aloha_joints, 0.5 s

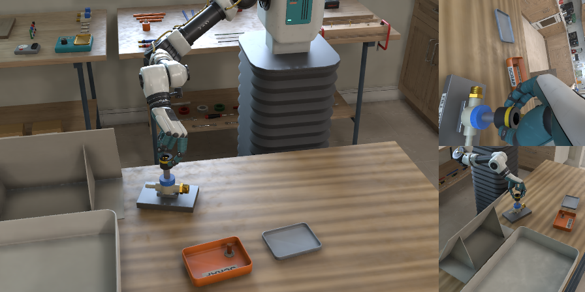R joints 11 56 99 61 -62 -44, 510 -490 140, 30 -33 -89, 74 68 -1, 27, tips 16 26 124, 24 67 125, 6 68 125, -10 42 56, -22 42 51. Torso joints 386. Base. Camera 1709 -544 945, -83 14 -54, 17 99 0
[0.199, 0.981, 1.733, 1.062, -1.074, -0.772, 0.28, 0.016, 0.026, 0.124, 0.024, 0.067, 0.125, 0.006, 0.068, 0.125, -0.010, 0.042, 0.056, -0.022, 0.042, 0.051, 0.386, 0.000, 0.000, 0.000]

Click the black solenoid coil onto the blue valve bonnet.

[0.187, 0.956, 1.720, 1.041, -1.060, -0.790, 0.12, 0.020, 0.067, 0.105, 0.021, 0.048, 0.118, 0.005, 0.047, 0.116, -0.010, 0.042, 0.056, -0.021, 0.041, 0.051, 0.386, 0.000, 0.000, 0.000]
